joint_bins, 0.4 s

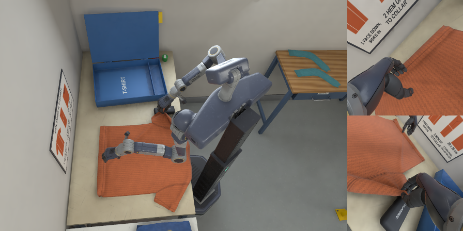R joints 26 77 -126 91 80 -19 -8, 402 4 869, 0 0 -100, 23 97 0, 0, tips 17 46 121, 22 62 125, 4 60 125, -12 57 122, -27 59 109. L joints 86 2 -38 100 5 -66 -7, 358 480 864, -2 -2 -100, -75 -66 3, 52, tips 15 -14 125, 21 -80 126, 4 -81 125, -12 -81 122, -28 -83 109. Torso joints 677. Base. Camera -293 788 2462, 33 -43 -84, -68 -72 10

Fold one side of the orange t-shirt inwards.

128 128 128 128 128 128 128 0 128 128 128 128 128 128 128 128 128 128 128 128 128 128 128 114 139 122 99 110 147 171 137 128 128 128 128 128 128 128 128 128 128 128 128 128 128 128 128 128 128 128
